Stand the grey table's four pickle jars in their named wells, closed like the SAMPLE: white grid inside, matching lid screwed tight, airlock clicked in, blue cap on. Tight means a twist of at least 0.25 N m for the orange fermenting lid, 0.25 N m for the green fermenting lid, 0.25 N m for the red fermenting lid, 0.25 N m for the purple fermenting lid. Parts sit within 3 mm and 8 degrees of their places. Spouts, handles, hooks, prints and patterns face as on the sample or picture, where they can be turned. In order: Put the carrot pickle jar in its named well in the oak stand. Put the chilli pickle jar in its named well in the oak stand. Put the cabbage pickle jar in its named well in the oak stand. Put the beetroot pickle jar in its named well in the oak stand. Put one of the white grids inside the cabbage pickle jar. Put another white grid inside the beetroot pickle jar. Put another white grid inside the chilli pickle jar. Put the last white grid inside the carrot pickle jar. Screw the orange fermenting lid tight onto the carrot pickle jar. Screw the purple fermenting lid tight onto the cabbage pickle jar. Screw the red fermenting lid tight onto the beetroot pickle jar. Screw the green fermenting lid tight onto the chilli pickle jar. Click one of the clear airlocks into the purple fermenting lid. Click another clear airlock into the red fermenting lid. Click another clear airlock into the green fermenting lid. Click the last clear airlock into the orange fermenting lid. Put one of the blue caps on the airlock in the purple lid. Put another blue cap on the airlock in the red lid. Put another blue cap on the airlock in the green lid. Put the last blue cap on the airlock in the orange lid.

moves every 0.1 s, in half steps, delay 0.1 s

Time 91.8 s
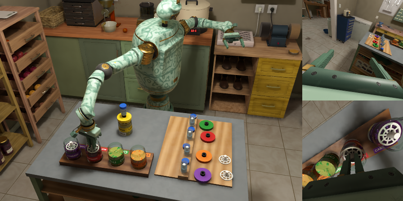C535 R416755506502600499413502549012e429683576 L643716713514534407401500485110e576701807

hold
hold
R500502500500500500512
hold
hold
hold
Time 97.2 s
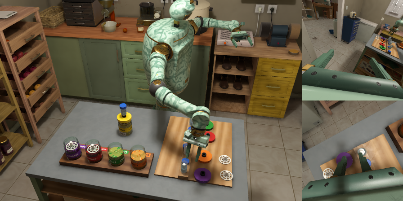C535 R546750478483593467410500545036e506696550 L662716719521534408403500478110e589701808

B530510516
B528509515
B527509514
B524508513
B521507511
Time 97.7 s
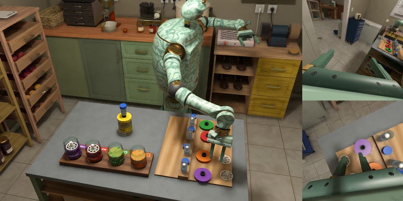C535 R575749478485593466408500539036e529696547 L677716725526534410404500472110e597701809

B517505509
B513504507
B508503504
hold
hold
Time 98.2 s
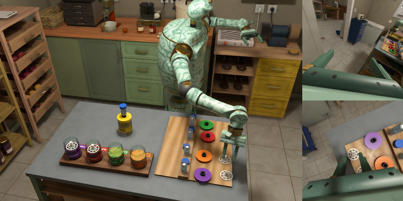C535 R584749478485593466407500538036e538696546 L682717727528534410404500470110e601701810

hold
hold
hold
hold
hold
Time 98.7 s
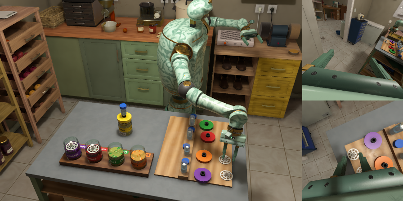C535 R583749478486593466407500538036e538696546 L681716727528534410404500470110e601701810

R500514500500496500500
R504530499500490500500
R507554499500482500500
R509568498500478500500
R510558500500480500500
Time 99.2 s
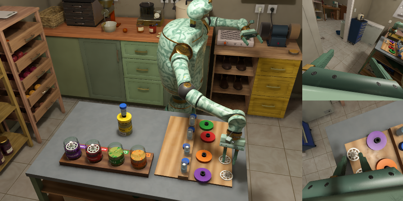C535 R585760478489593464404499527036e538700547 L681716727528534410404500470110e601701810

R510534500499486498500
R506514501499492498500
hold
hold
hold
hold
